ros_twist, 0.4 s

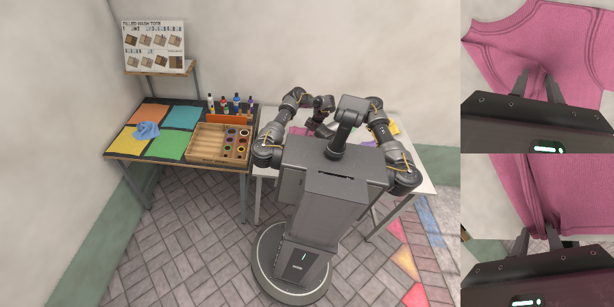R 286 72 806, -4 30 -95, 12 -94 -31, 34. L 593 42 810, 2 13 -99, -32 -94 -13, 35. Base. Camera -571 164 1855, 62 24 -74, 30 -95 -6

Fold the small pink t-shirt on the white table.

right_twist: {linear: {x: -0.002, y: 0.005, z: -0.013}, angular: {x: 0.00, y: 0.00, z: 0.00}}
right_gripper: {position: 0.034}
left_twist: {linear: {x: 0.001, y: 0.001, z: 0.054}, angular: {x: -0.12, y: 0.03, z: 0.00}}
left_gripper: {position: 0.035}
cmd_vel: {linear: {x: 0.000, y: 0.000}, angular: {z: 0.000}}
